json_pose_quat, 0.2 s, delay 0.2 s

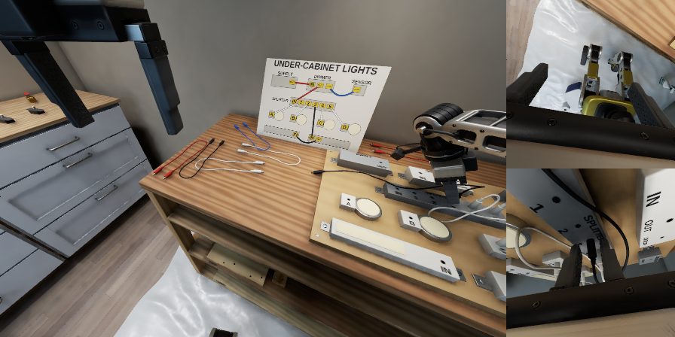R 479 -450 62, -25 -53 -81, 91 -43 0, 26. L 285 188 314, 0 0 -100, 0 -100 0, 110. Base. Head 8 41. Camera 124 12 398, 75 11 -66, 15 -99 0
{"right": {"position": [0.479, -0.450, 0.062], "rotation": [0.164, 0.803, 0.510, -0.262], "gripper": 0.026}, "left": {"position": [0.285, 0.188, 0.314], "rotation": [0.000, 1.000, 0.001, 0.000], "gripper": 0.110}, "base": [0.000, 0.000, 0.000], "head": [0.148, 0.717]}

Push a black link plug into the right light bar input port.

{"right": {"position": [0.480, -0.449, 0.065], "rotation": [0.162, 0.804, 0.511, -0.260]}}
